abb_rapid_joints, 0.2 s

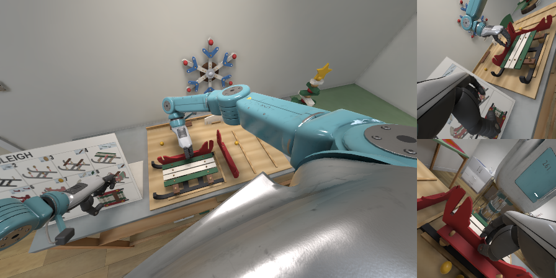R joints 73 15 -97 43 115 -98 -137, 432 -164 107, -9 4 -99, -95 29 10, 8, tips 15 37 123, 24 60 125, 6 59 125. L joints 62 58 -83 122 50 -48 27, 398 157 166, 0 -1 -100, -70 71 0, 27, tips 16 -18 107, 16 -76 108, 6 -43 74. Torso joints 424. Base. Head -35 52. Camera 96 -43 654, 51 -35 -79, -57 -82 0
T_ROB_R: MoveAbsJ [72.9,15.1,-96.6,43.1,115.4,-98.5,-137.2], vmax, fine, tool0;
T_ROB_R: g_MoveTo 8.1;
T_ROB_R: Set_thumb [15.0,36.6,123.1];
T_ROB_R: Set_index [23.5,60.0,124.8];
T_ROB_R: Set_middle [6.0,59.3,125.1];
T_ROB_L: MoveAbsJ [61.7,58.1,-83.3,122.4,49.6,-47.5,27.2], vmax, fine, tool0;
T_ROB_L: g_MoveTo 26.9;
T_ROB_L: Set_thumb [16.5,-18.0,106.5];
T_ROB_L: Set_index [16.5,-76.4,107.9];
T_ROB_L: Set_middle [6.1,-43.4,74.0];
Set_torso [423.8];
Set_base [0.0,0.0,0.0];
Set_head [-34.8,52.0];

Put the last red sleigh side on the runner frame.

T_ROB_R: MoveAbsJ [72.9,15.2,-96.6,43.4,115.4,-98.5,-137.0], vmax, fine, tool0;
T_ROB_R: g_MoveTo 14.4;
T_ROB_R: Set_thumb [15.0,32.1,124.1];
T_ROB_R: Set_index [23.5,62.0,124.8];
T_ROB_R: Set_middle [6.0,62.7,125.1];
T_ROB_L: Set_thumb [16.2,-17.6,107.2];
T_ROB_L: Set_index [15.7,-76.8,107.9];
T_ROB_L: Set_middle [6.1,-43.5,74.1];
Set_base [0.0,0.1,0.0];
